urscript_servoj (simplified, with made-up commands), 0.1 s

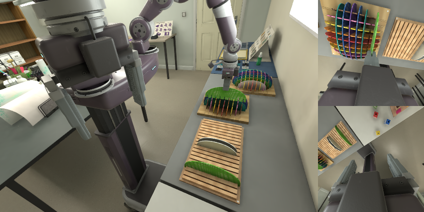R joints 36 -9 21 114 0 55 -10, 290 -351 477, 0 0 -100, -43 -90 0, 94. L joints 14 46 27 84 1 23 -19, 462 290 183, 0 -1 -100, -6 -100 1, 2. Torso joints 949. Base. Camera 451 -490 613, -39 72 -58, 91 39 -13
right: servoj([0.6222, -0.1587, 0.3594, 1.9837, 0.0029, 0.9619, -0.1829])
right: rq_move(0)
left: servoj([0.2484, 0.8078, 0.4728, 1.4676, 0.0140, 0.3928, -0.3244])
left: rq_move(250)
set_torso([0.949])
set_base([0.000, 0.000, 0.0000])

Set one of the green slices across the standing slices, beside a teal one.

right: servoj([0.6224, -0.1585, 0.3596, 1.9836, 0.0016, 0.9612, -0.1825])
left: servoj([0.2758, 0.8297, 0.4704, 1.4472, -0.0034, 0.3899, -0.3352])
left: rq_move(255)
set_base([0.000, 0.000, 0.0001])
